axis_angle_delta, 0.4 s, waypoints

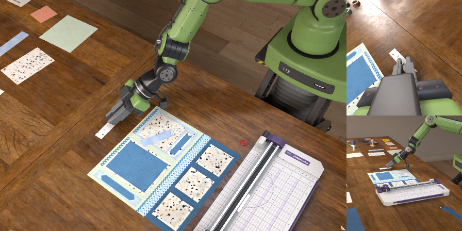R 524 -368 19, 66 -41 -63, -53 -85 -1, 12. Camera 984 236 957, -48 -39 -79, -61 79 -2

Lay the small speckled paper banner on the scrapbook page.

position: -0.5 0.3 0.9; rotation: 0.22 0.81 0.54 0.6; gripper: 3.8
